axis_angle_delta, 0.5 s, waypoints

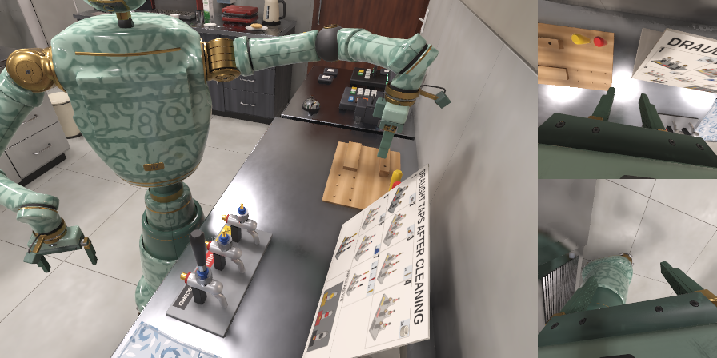R 327 -250 822, 0 0 -100, 0 -100 0, 110. L 435 574 1167, -1 -1 -100, 79 -62 0, 42. Base. Camera 987 142 1561, -76 20 -61, 24 97 2

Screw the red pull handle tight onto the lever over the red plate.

right position: 0.0 0.0 0.0
left position: -3.4 9.8 -5.1; rotation: 0.00 0.00 1.00 6.5
base: 0.0 0.0 0.0
